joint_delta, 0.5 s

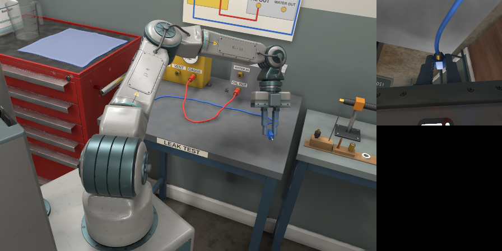R joints -41 71 -72 80 36 82 102, 588 -38 77, -34 -39 -86, 77 -64 -1, 19. Torso joints 519. Base. Camera -205 -432 654, 61 56 -56, 71 -71 5

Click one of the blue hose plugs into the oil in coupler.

R462463507512455403350481 B500500500
